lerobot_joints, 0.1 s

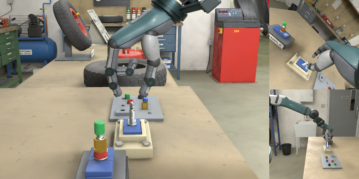R joints 16 14 99 28 0, 621 -148 102, 3 0 -100, 96 -29 3, 16, tips 15 26 125, 15 70 126, 6 44 74. Torso joints 486. Camera 787 335 240, -32 -91 -26, -94 34 -1
{"j1.pos": 16.3, "j2.pos": 14.1, "j3.pos": 98.7, "j4.pos": 28.5, "j5.pos": 0.4, "grip.pos": 16, "thumb_x.pos": 15.4, "thumb_y.pos": 26.2, "thumb_z.pos": 124.6, "index_x.pos": 15.4, "index_y.pos": 69.8, "index_z.pos": 125.7, "middle_x.pos": 5.7, "middle_y.pos": 43.7, "middle_z.pos": 74.1, "t1.pos": 486.3}

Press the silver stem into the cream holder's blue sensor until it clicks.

{"j1.pos": 16.3, "j2.pos": 14.7, "j3.pos": 98.7, "j4.pos": 28.5, "j5.pos": 0.3, "grip.pos": 5, "thumb_x.pos": 15.9, "thumb_y.pos": 31.8, "thumb_z.pos": 123.0, "index_x.pos": 15.9, "index_y.pos": 62.4, "index_z.pos": 124.2, "middle_x.pos": 6.2, "middle_y.pos": 43.7, "middle_z.pos": 73.1, "t1.pos": 486.3}
